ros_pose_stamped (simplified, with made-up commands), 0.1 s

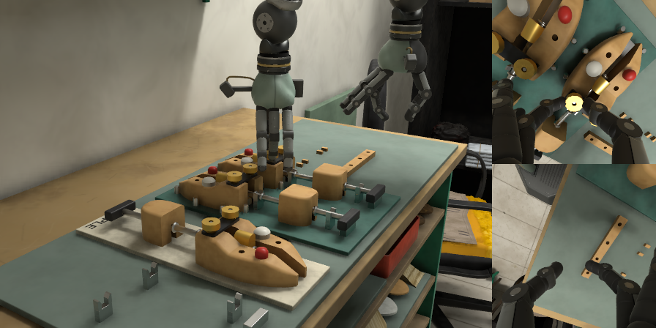R 379 -283 1037, 0 0 -100, 85 52 0, 31, tips 0 -25 145, 23 102 130, 0 23 146, -23 103 129. L 541 -64 991, 0 0 -100, 57 -82 0, 20, tips 0 20 145, 23 -87 141, 0 -18 146, -23 -78 145. Base. Camera 52 790 1320, 51 -79 -34, -84 -54 1
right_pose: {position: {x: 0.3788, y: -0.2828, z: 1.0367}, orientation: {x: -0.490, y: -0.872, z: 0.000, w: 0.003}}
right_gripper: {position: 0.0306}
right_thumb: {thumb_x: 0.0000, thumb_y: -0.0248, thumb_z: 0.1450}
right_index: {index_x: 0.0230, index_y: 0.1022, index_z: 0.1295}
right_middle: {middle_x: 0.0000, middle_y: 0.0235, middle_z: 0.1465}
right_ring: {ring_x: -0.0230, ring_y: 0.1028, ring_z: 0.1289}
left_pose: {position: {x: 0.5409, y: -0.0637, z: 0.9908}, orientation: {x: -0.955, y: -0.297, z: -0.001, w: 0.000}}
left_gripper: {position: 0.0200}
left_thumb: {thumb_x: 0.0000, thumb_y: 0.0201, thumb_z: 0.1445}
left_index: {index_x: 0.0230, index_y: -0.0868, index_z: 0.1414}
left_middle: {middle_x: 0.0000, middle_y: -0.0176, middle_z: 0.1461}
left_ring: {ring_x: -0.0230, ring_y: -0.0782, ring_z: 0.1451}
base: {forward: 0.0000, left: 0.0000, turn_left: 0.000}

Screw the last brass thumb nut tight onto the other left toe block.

right_pose: {position: {x: 0.3790, y: -0.2825, z: 1.0367}, orientation: {x: -0.490, y: -0.872, z: 0.000, w: 0.003}}
right_gripper: {position: 0.0309}
right_thumb: {thumb_x: 0.0000, thumb_y: -0.0252, thumb_z: 0.1451}
right_index: {index_x: 0.0230, index_y: 0.1016, index_z: 0.1296}
right_middle: {middle_x: 0.0000, middle_y: 0.0236, middle_z: 0.1464}
right_ring: {ring_x: -0.0230, ring_y: 0.1028, ring_z: 0.1290}
left_pose: {position: {x: 0.5406, y: -0.0634, z: 0.9908}, orientation: {x: -0.938, y: -0.348, z: 0.000, w: 0.001}}
left_gripper: {position: 0.0187}
left_thumb: {thumb_x: 0.0000, thumb_y: 0.0211, thumb_z: 0.1445}
left_index: {index_x: 0.0230, index_y: -0.0872, index_z: 0.1411}
left_middle: {middle_x: 0.0000, middle_y: -0.0176, middle_z: 0.1462}
left_ring: {ring_x: -0.0230, ring_y: -0.0786, ring_z: 0.1450}
